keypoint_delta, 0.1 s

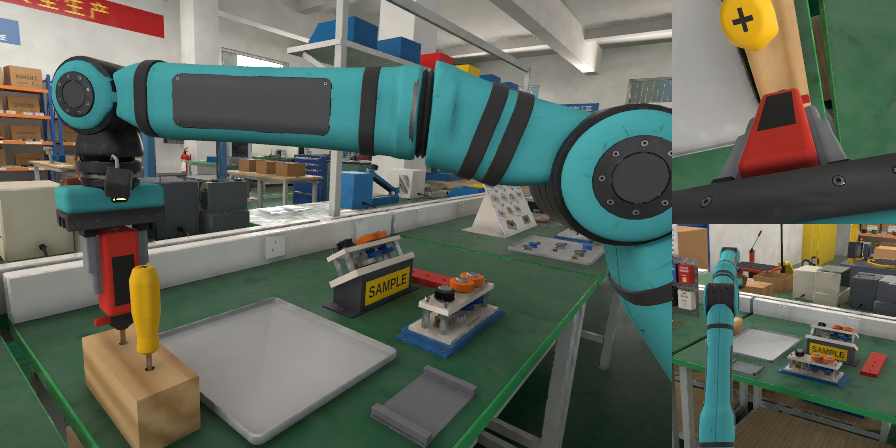R -274 180 495, 0 100 0, -68 1 -73, 42. Camera 340, 1 19 98, 100 -4 0

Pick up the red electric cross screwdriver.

R501499500471500471526500529
